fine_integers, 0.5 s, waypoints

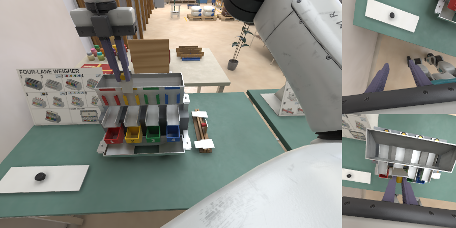R 536 -71 1146, -1 0 -100, -40 -91 1, 17. L 320 335 1091, 0 0 -100, 1 -100 0, 61. Base. Head -27 46. Camera 141 -36 1361, 61 -32 -72, -46 -89 0
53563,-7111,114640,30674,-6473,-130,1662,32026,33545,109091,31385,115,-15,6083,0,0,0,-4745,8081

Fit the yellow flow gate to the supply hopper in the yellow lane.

54889,-7252,113804,30679,-6711,-17,1129,32019,33519,109098,31379,115,-22,6083,-1,0,-2,-4741,8080
